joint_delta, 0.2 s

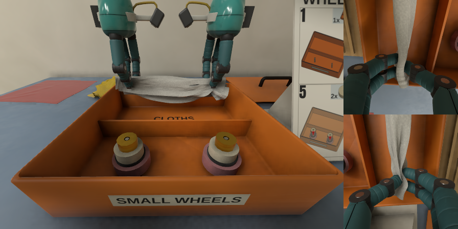R joints 96 47 -78 92 94 -85 65, 489 -96 109, 2 0 -100, 100 0 2, 0, tips 0 -6 144, 12 10 146, -12 10 146. L joints 91 45 -71 92 -90 90 -114, 487 97 109, 2 1 -100, -100 -1 -2, 1, tips 0 9 143, 12 -8 145, -12 -9 145. Torso joints 482. Base. Head 0 32. Camera 198 0 199, 85 0 -53, 0 -100 0

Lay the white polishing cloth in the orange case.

R487496495497487511498500t500509496i500492497m500492497 L489493494494488488498499t500492497i500507497m500505498 B500500500 E501500
